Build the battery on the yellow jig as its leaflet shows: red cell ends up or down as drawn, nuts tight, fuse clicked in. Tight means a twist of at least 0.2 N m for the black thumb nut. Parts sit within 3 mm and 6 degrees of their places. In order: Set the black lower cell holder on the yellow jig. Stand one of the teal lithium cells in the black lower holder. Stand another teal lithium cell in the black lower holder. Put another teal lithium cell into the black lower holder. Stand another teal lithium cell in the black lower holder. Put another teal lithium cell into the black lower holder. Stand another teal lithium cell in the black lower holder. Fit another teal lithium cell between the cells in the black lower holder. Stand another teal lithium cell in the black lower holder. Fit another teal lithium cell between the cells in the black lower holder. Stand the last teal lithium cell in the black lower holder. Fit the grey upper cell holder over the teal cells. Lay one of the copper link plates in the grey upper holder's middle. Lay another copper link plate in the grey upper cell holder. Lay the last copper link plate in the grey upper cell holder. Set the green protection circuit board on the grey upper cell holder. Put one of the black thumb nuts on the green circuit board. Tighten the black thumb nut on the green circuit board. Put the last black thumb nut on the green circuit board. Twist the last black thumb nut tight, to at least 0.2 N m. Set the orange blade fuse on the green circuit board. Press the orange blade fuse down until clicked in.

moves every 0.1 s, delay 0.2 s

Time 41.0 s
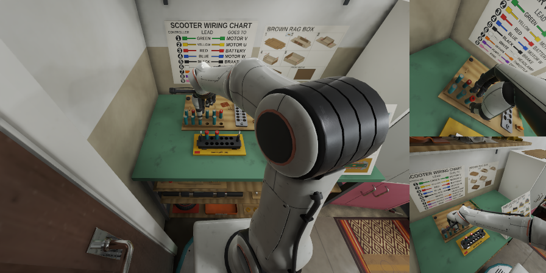C549 R496634406501600499501501600028t521542677i534591678m509592678r486557594l470555585e532534281

hold
hold
R501505499t500504500i500499501m500497500
R501512499t500506500i500493501m500494500
R501514499t500506500i500490500
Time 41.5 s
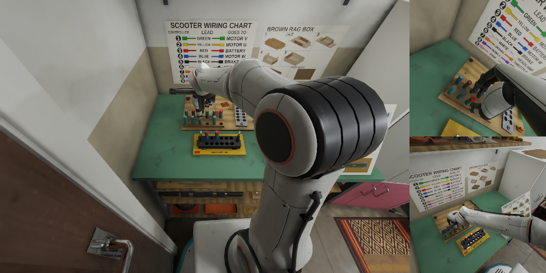C549 R496635406501600500501500600027t521543677i534591678m509591678r486557594l470555585e532534281

R500511499t500505500i500493500m500494500
R500505499t500503499i499498499m500498499
Rt501512496i498494498m500493497r500500498l500500498
Rt500502499i500498499m500498499r499500500l501500500
Rt500508498i499494499m500495499r500500498l500500498
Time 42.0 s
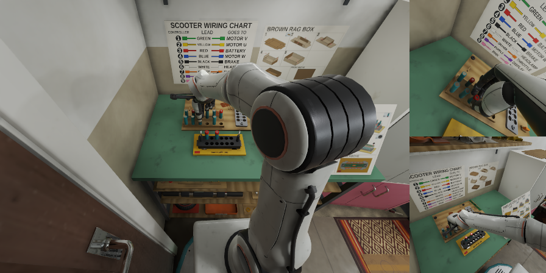C549 R496640406501600500501500600010t522551676i533582678m509583677r486557593l470555584e531534283

Rt501518494i498490497m500491496r500500496l500501497
R501498499t502525491i498488496m499488495l501501496
R501494499t502522492i498490496m499489495r500500496l501501496
R501488499t501519494i498491497m499490496r500501496l501501497
R503478497t501516495i498492497m500491496r500501496l501501497
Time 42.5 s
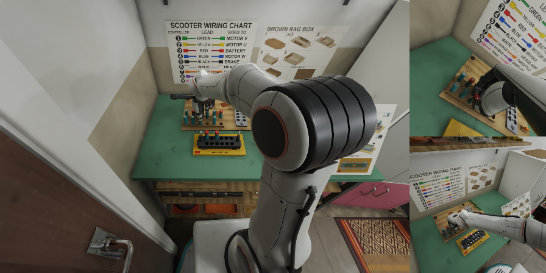C549 R496639406501600500501500600006t522553676i534580678m508582677r486557588l470556580e531534282

R507471494t501515495i499493497m500492496r500501496l500501497
R515471487t501512496i499494498m500493497r500501496l500501497
R524476479t501511496i499495498m500494497r500501496l500501497
R532483471t500510497l500501497
R537488467r499502498
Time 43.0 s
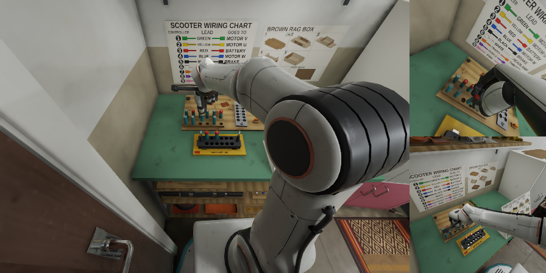C549 R502627401501600500501500600007t522553676i534580678m508583678r486559582l470558574e535532272

R539490466t500511496m500493497
R538491467t501512496r499502499
R536492468
R532494472t501514496i498493498m500492497r500501499
R523497480
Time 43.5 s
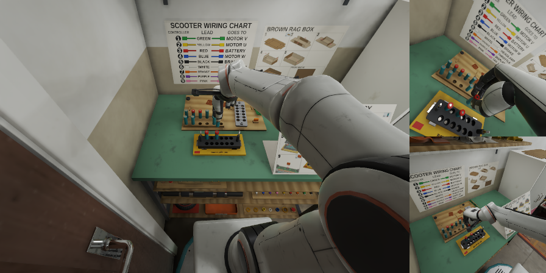C549 R522621383500600501501499600007t522553676i534580677m509583677r485561580l469559572e540532250

R514500488
R507501495t501513496
Rt501511496i499494498m500493497
R501500500t500510497i499495498m500494498
Rt500509497i499496498m500495498
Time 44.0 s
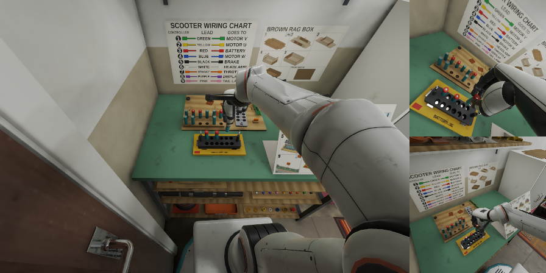C549 R529621377501600500501500600007t522553676i534580678m509583678r486561580l469559572e540533243

Rm499494498
R500503499t500508498i499496499
R501508499t500510497i499495499m500493497
R501518499t501511497
R501524499501500500500t500510497m500494497
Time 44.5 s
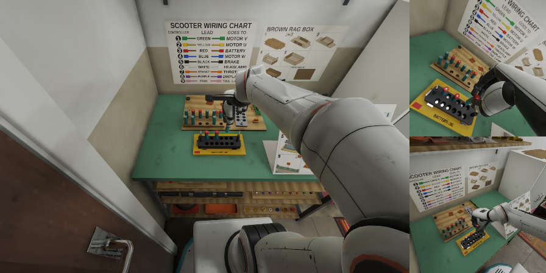C549 R529622377501600500501500600008t522552676i534580678m508582678r486561580l469559572e540533244

R500525499t500509497i499496498m500495497
R500522499t500508498i499497499m500495498
R501518500t500507498
R501514500t500508498i499496499
R500510499
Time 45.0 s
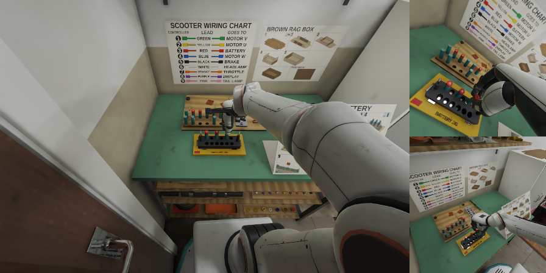C549 R529635377501600501501499600008t522552676i534580678m509583678r486561580l469559572e540532248

R500507499t500507498
Ri499497499m500496498
Rt500506498i499498499
Rt500505498
R501500500
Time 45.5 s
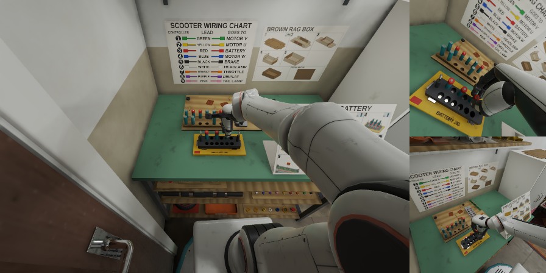C549 R529638377501600501501499600008t522552676i534580678m509583678r486561580l469559572e540532249

Rt500504499m500497499
Rt500502500i500499500m500499500
Rt500499500i500501500m500501500
R500500499t500499500i500502500m500502500
Rt500498500i500502500m500502500
Rt500498500i500503500m500502500
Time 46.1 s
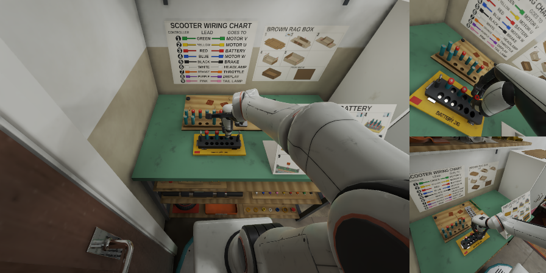C549 R529638377501600501501499600011t522550676i534581678m509584678r486561580l469559572e540532249

Rt500495500i500507500m500506500r500499502l500499502
Rt500493500i500508500m500507500r500500505
Rm500504500r500498505l501497507
Rr500497509l501499504
R501498500r500498507l502497505
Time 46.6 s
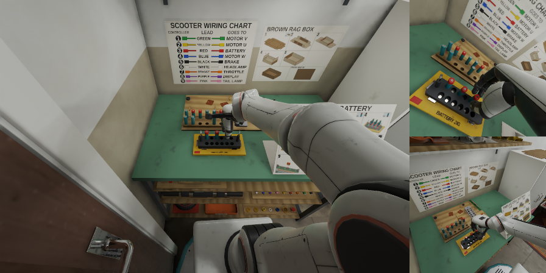C549 R529638377501600501501499600025t521544676i534590678m509591678r486560583l469558574e540532249

R500492500r500499507l501498504
R500484500r500500503l501498504
R500475503r500500502l500500502
R500471509r500500501l500501502
R498479520
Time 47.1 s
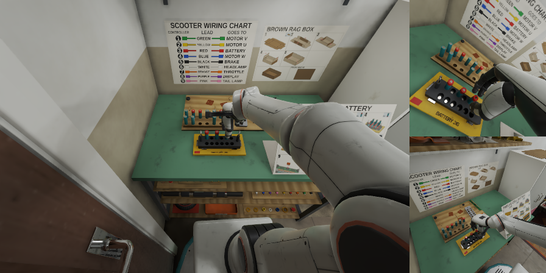C549 R529634377501600501501499600028t521542676i534591678m509591678r486557593l470554582e540532247

R497491531l500501502
R496501540
R496506546
R496509548500500500500
R496510546
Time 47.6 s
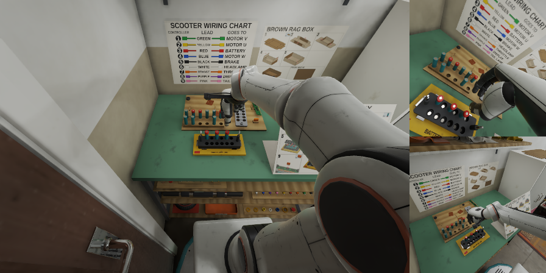C549 R527627393501600500501500600028t521542676i534591678m509591678r486557594l469556585e539531264

R496510543
R496510539502500501500
R497508528
R499505515
R500502506502500500500
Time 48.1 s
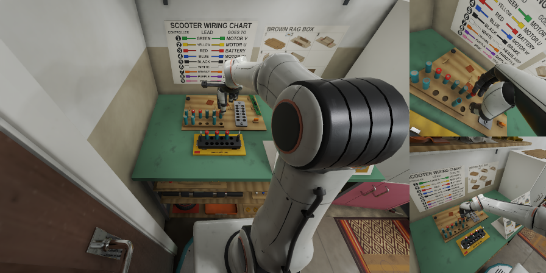C549 R525633415501600498500502600028t521542676i534591678m509591678r486557594l469556585e537535286

hold
hold
hold
hold
R501506499t500502500i500498500m500497500
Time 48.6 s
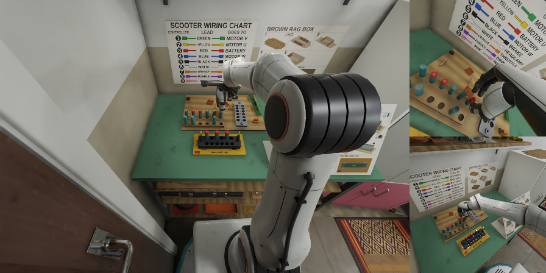C549 R525634418501600500500500600028t521542676i534591678m509591678r486557594l469556585e537536288

R501512498t500507500i500492500m500492500
R501514498t500509500i500494500m500495500
R501510499t500504500i500495500m500495500
R500505499t500503500i500496500m500496500
R500502499t500504499m500496499l501500499
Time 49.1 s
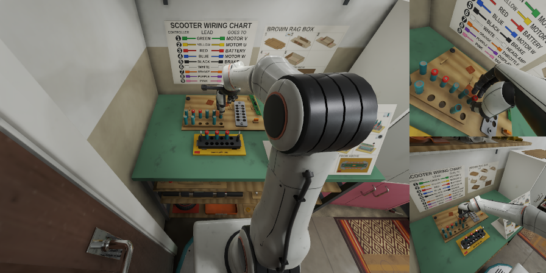C549 R525639418501600500500500600014t522550676i534584678m509585678r486557594l469556585e537536289

Rt501517494i498492497m499492496r500500496l501500496
Rt502523492i498490496m499490495
Rt502519493i498492496r500500496l501501496
R501498499i498491497r500500496l501501496
R501494499t501517494r500500496
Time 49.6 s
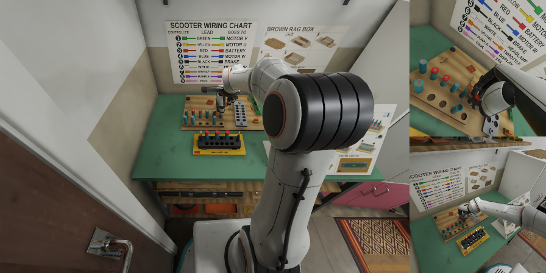C549 R525640418501600500500500600007t522553675i534581677m509582677r486557590l470556581e537536290

R500487498t501518494i498490497m500490496r500501496l500501497
R499477496r500501496l500501497
R497467492
R494463482t500517494m499491496r499501496l500501497
R490465473t500516495i498491497l500501497
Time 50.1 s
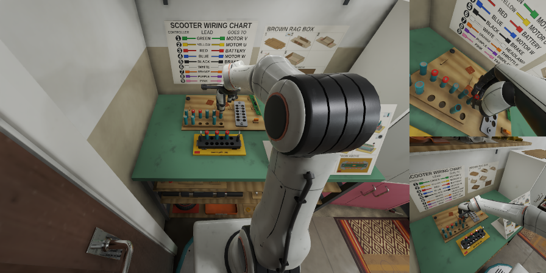C549 R525633417501600500500500600007t522553675i534581678m509582677r486558584l470558576e537535285

R486473464t500515495i498492497m500492496r499502498
R484482457t500514495r500502498l500501499
R482490453t500513496m500493497r500502499
R481494451t499513496i499493498r500502499
R482497451
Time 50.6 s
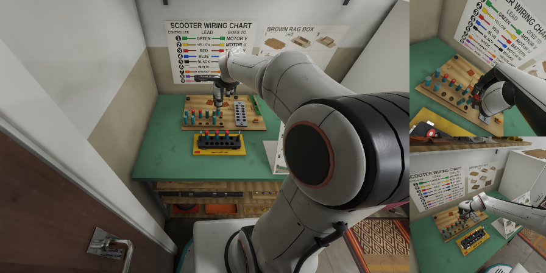C549 R518619400501600501501499600007t522553676i533581678m509582677r486560580l469559572e538531264

R482499451
R483502455
R485504460498500500500t499512496i498494498m500494497
R489506471t499511497
R494506484i499495498
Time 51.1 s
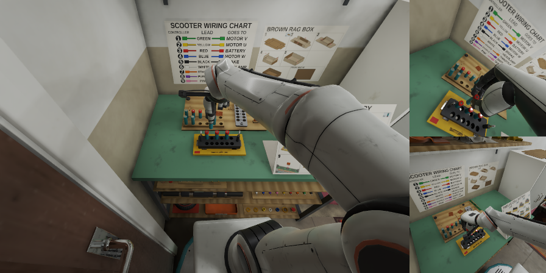C549 R508618375501600502501498600007t522553676i534581678m509582677r486561580l469560572e545533244

R497505492
Rt499510497m500495498
hold
Rt499509497
R501500500i499496499
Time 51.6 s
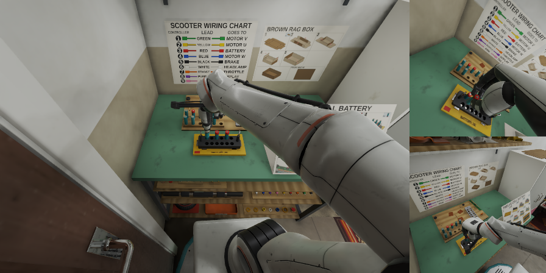C549 R505620369501600500501500600008t522552676i534581678m509582678r486561580l469560572e546533241

R500503500
R499508500501500501500
R499516500
R500522500
R501524500
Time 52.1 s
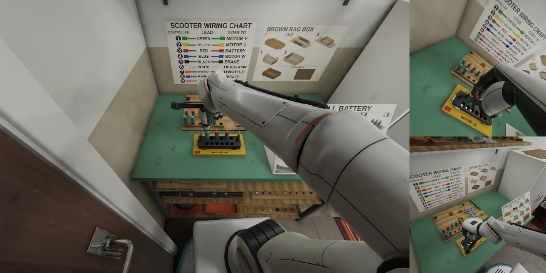C549 R505623369500600501501499600008t522552676i534581678m509582678r486561580l469560572e546533242

R501522499501500500500
R501517499t499508497
R500513499m499495498
R501509500
R501506500t499510497i499495498m500494498
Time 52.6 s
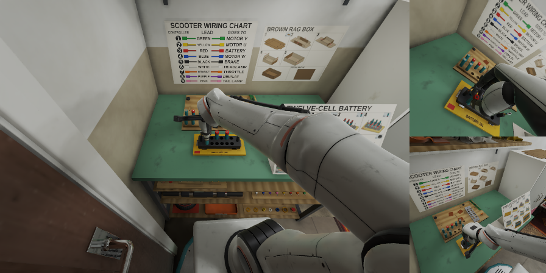C549 R504634369500600501500499600008t522552676i534581678m509582678r486561580l469560572e545532246

Rt500512496m500493497
Rt500513496i499494498
R500500500
hold
Ri498494498
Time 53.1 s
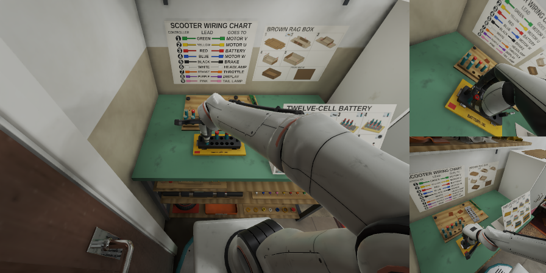C549 R505637369500600501501499600008t521552676i534581678m509582678r486561580l469560572e544532246

Rt500510497i499496498m500495498
Rt500503499i500499499m500498499
Rt500499500i500501500m500501500
Rt500499500i500501500m500501500
Rt500498500i500502500m500502500
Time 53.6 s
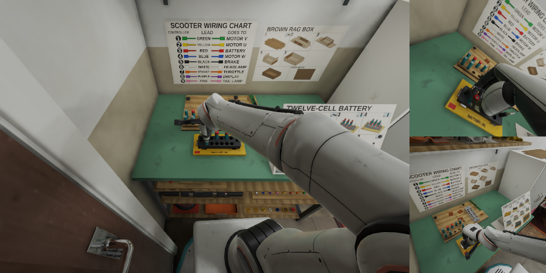C549 R504637369500600501500499600009t522551676i534582677m509582678r486561580l469560572e544532246

Rt500498500i500502500m500503500
Rt500494500i500507500m500507500r500499502l500499502
Rt500493500i500507500m500509500r500500505l500500504
Rm500509501r500498505l500499505
Rt500497501m501508502r500495506l501497508
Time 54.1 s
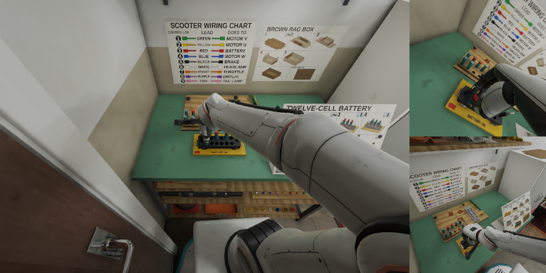C549 R505637369500600501501499600022t521545676i534588677m508587677r486560582l468559574e544532246

R500499500r500497506
R500492500r500498505l501499503
R500483501i499501501m500505501l501500502
R499475506m500501501r500500503l501500502
R498472513m500497500
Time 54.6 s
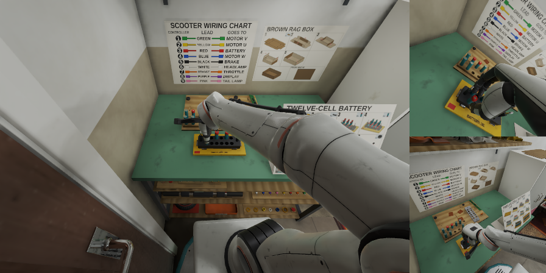C549 R505633369500600502501498600030t521542677i534591678m509595678r486556591l469556582e545533245

R496481527r500501502l500499501
R494494540m500497499
R492505550499500500500
R491509554r500500501
R492510554
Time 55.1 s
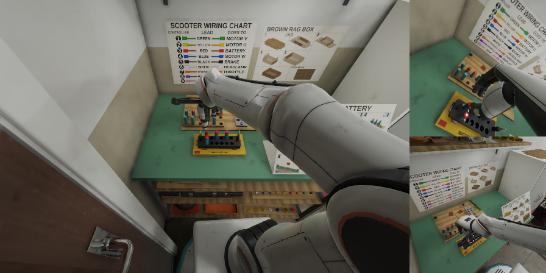C549 R502626386500600500500500600028t521542677i533591678m509592678r486557593l469555584e539531259

R492510553
R492510550501500500500
R493511544
R496509532
R498506519
